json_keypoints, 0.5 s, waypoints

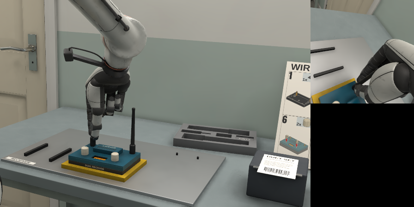R 592 27 82, -6 8 -99, 85 52 -1, 0, tips 19 55 176, 23 80 178, 9 63 91, -14 59 81, -31 59 73. Base. Camera -298 -369 396, 94 25 -24, 26 -96 4
{"arm": {"points": [599.8, 17.4, 201.2, 583.6, 21.3, 82.0, 600.6, 31.8, 81.7], "thumb": [19.5, 54.6, 176.2], "index": [22.8, 79.7, 177.5], "middle": [9.1, 63.1, 90.8], "ring": [-14.4, 59.0, 80.7], "little": [-30.8, 58.8, 73.1]}, "base": [0.0, 0.0, 0.000]}

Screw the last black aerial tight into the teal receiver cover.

{"arm": {"points": [592.6, 16.7, 199.8, 580.7, 25.6, 80.4, 600.6, 27.1, 80.1], "thumb": [23.5, 71.3, 170.5], "index": [25.6, 64.8, 171.6], "middle": [9.1, 63.7, 88.5], "ring": [-14.3, 60.9, 79.2], "little": [-30.1, 58.7, 73.0]}, "base": [-0.1, -0.4, 0.000]}
